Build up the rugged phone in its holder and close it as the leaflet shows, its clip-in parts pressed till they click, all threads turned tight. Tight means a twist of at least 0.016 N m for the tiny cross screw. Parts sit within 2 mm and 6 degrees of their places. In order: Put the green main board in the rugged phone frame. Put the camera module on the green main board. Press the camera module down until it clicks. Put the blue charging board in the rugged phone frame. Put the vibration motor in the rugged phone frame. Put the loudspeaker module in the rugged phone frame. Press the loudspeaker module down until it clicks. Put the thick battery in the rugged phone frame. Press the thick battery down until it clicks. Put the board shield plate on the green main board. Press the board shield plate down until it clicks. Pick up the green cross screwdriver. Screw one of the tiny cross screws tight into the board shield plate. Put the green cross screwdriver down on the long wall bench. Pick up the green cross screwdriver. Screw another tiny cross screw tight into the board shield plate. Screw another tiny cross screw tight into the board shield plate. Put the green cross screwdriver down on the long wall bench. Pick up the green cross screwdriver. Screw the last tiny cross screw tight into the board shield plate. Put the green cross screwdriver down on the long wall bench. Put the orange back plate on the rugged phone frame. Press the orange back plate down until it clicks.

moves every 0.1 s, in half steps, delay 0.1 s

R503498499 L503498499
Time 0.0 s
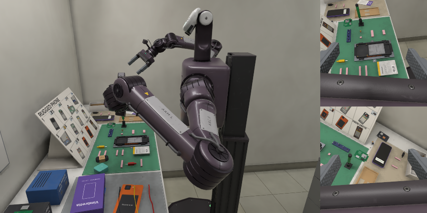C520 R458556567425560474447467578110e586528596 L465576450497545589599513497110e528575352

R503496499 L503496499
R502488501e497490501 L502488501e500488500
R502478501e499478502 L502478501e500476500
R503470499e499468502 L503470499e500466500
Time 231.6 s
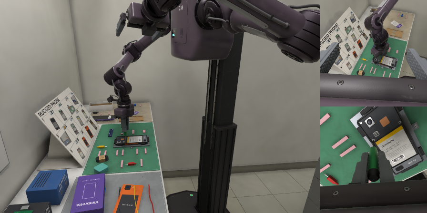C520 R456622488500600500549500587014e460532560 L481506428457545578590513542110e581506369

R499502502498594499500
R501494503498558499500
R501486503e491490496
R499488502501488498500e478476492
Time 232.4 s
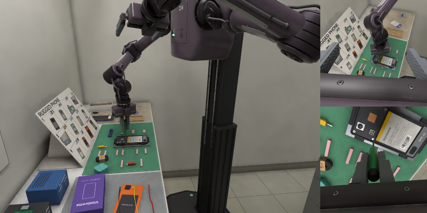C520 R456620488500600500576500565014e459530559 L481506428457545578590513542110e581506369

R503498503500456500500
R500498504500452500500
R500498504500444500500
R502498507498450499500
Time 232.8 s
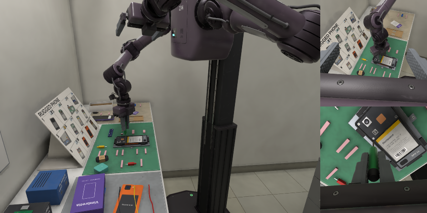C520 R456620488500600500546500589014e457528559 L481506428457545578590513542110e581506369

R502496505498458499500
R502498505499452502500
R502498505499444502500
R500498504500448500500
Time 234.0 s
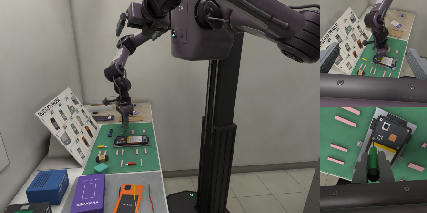C520 R456619490500600500436500577014e452521558 L481506428457545578590513542110e581506369

R499498502500456500500
R499498504498452499500e489482494
R499498504498444499500e493486497
R500496504499450502500
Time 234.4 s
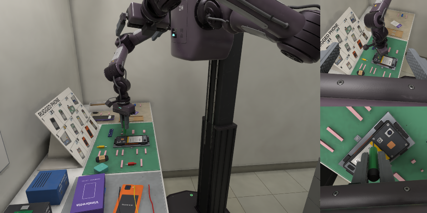C520 R455618490500600500412500547014e451518557 L481506428457545578590513542110e581506369

R500496504500458500500
R499498502500452500500
R499500502500444500500
R497498501500448500500
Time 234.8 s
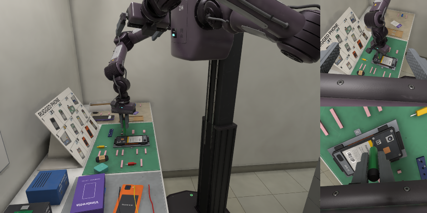C520 R455618490500600500401500510014e449515556 L481506428457545578590513542110e581506369

R499496502500456500500
R499498502500452500500
R499500502500444500500
R500502500500450500500
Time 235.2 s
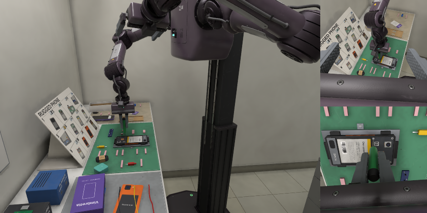C520 R454618490500600500404500472014e448512554 L481506428457545578590513542110e581506369

R499504502500462500500
R501504503498480499500
hold
R500498504
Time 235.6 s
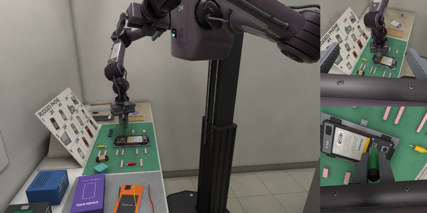C520 R454619489500600500413500450014e447512554 L481506428457545578590513542110e581506369

R501498503499500502500
hold
hold
R502502505500514500500
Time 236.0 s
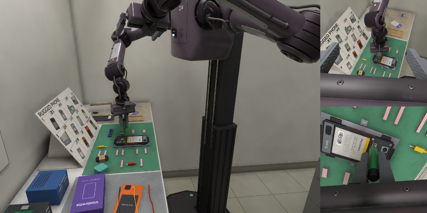C520 R454619490500600500414500450014e447512554 L481506428457545578590513542110e581506369

R500506504501524498500
R500508504501518498500
R501508503500506500500
R501506503
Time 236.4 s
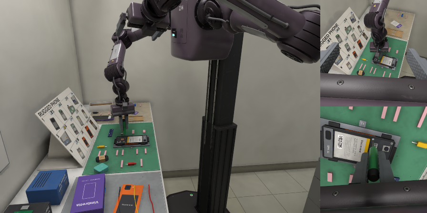C520 R454620490501600500408501461014e448513554 L481506428457545578590513542110e581506369

R501506503
R501504503
R503502503
R503502503
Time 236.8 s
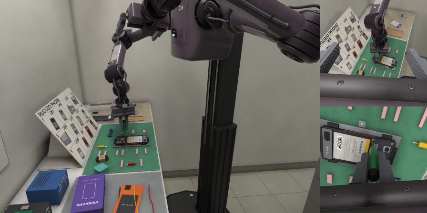C520 R454622490500600500408500460014e448514554 L481506428457545578590513542110e581506369

hold
hold
R503502503500516500500
R503502503500534500500
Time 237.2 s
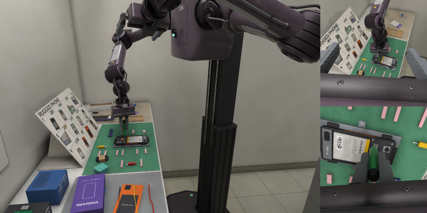C520 R454622490500600500406500465014e448514554 L481506428457545578590513542110e581506369

R505502504500548500500
R505502504500556500500
R506502502500556500500
R506502502500554500500
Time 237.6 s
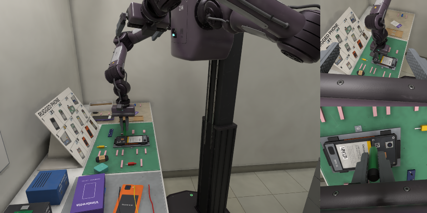C520 R455622490499600500400499504014e450517555 L481506428457545578590513542110e581506369

R505502504498552499500
R505502504498550499500
R504502501501550498500
R504502501501550498500
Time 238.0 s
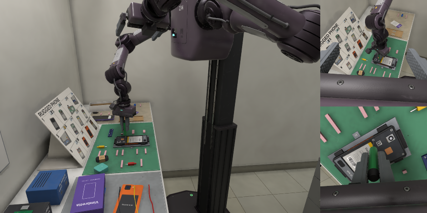C520 R455622490500600500409500541014e452520557 L481506428457545578590513542110e581506369

R506502502500550500500
R505502504498550499500
R505502504498544499500
R504502501500540500500
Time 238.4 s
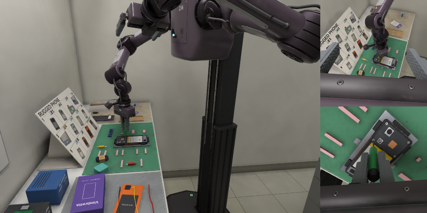C520 R456622490500600500430500571014e454523559 L481506428457545578590513542110e581506369

R502502501501538498500
R502502501501536498500
R504502501500536500500
R504502501500536500500
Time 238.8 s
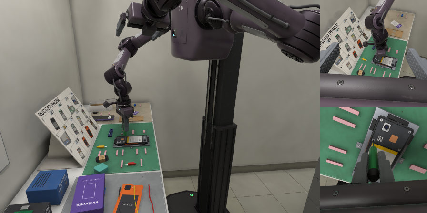C520 R456622489500600500452500588014e455525559 L481506428457545578590513542110e581506369

R503502503498536499500
R501502503498538499500
R502502501500538500500
R504502501500536500500
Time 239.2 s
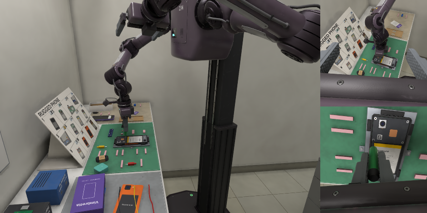C520 R456622489500600500478500597014e456527559 L481506428457545578590513542110e581506369

R499498502500498500500
hold
hold
R501500503
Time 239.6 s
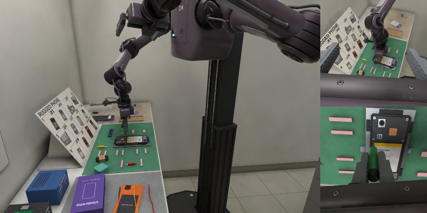C520 R456622489501600500477500597014e456527559 L481506428457545578590513542110e581506369

hold
hold
R501500503499510502500
R501502503499524502500
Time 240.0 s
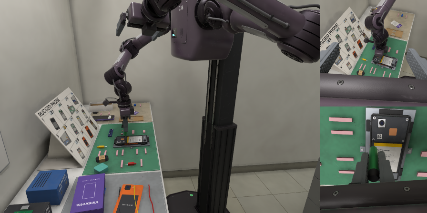C520 R456622489500600500478500597014e456527559 L481506428457545578590513542110e581506369

R501502503499532502500
R500502500500532500500
R501502503500522500500
R501500503499490502500
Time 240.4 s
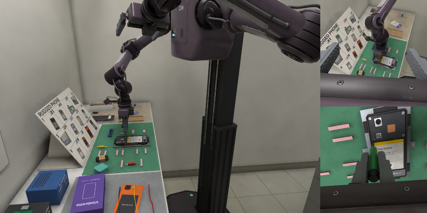C520 R456622489499600500500500600014e458528560 L481506428457545578590513542110e581506369

hold
hold
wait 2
R499494502501496498500
R501488503501492498500
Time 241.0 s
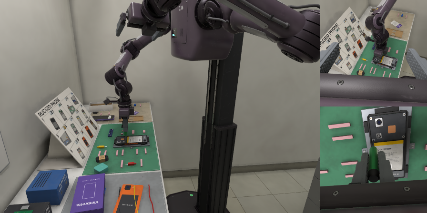C520 R456622489499600500492500600014e457528560 L481506428457545578590513542110e581506369

R501482503
R501480503
R501486503
hold
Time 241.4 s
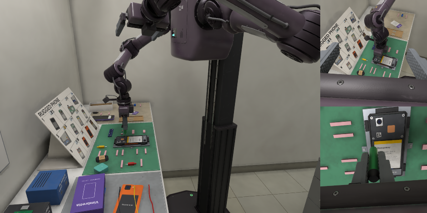C520 R456618489500600500489500599014e456527560 L481506428457545578590513542110e581506369

R501502503
R502506501
hold
R501500503
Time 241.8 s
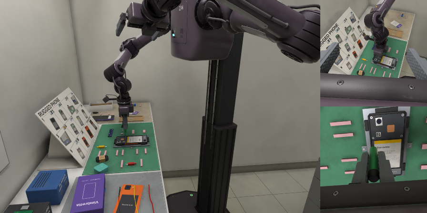C520 R456619489500600500489500599014e457527560 L481506428457545578590513542110e581506369

hold
hold
R497480503500500494500
R493462508502498490500e484474498
R491466531500496494500e477456515
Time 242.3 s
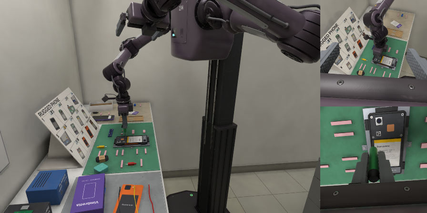C520 R455615489504600500488500599014e455524560 L481506428457545578590513542110e581506369

R489480558501492498500e483448541
R485488580501488498500e498456561
R484490594501488498500
R484496601500488500500
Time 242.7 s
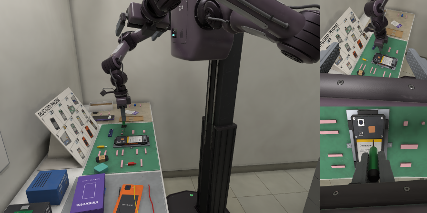C520 R452612505505600501481500598014e455515573 L481506428457545578590513542110e581506369

R481498602500486500500
R482500600500486500500
R481500597500486500500
R483500598500486500500
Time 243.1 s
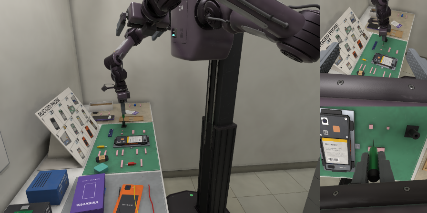C520 R447611528505600502470500595014e463508589 L481506428457545578590513542110e581506369

R483502598500486500500
R483504585500488500500
R487506568500490500500
R494510538
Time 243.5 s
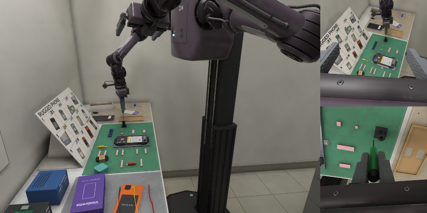C520 R444612545505600502462500593014e469503598 L481506428457545578590513542110e581506369

R497512514
hold
hold
hold
